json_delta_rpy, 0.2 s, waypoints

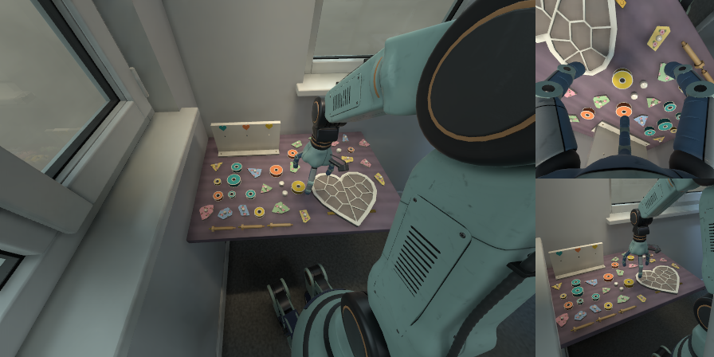R 368 -98 134, 0 0 -100, 12 99 0, 120, tips 0 -68 147, 59 34 147, -59 34 147. Base. Camera 53 184 632, 57 -21 -79, -35 -94 0

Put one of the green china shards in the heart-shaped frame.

{"arm": {"position": {"x": 25.3, "y": -4.1, "z": -9.0}, "rotation": {"roll": -0.1, "pitch": -0.5, "yaw": -11.0}, "grip": 0.73, "thumb": {"thumb_x": 0.0, "thumb_y": 5.0, "thumb_z": 0.0}, "index": {"index_x": -9.0, "index_y": -5.0, "index_z": 0.0}, "middle": {"middle_x": 9.0, "middle_y": -5.0, "middle_z": 0.0}}}
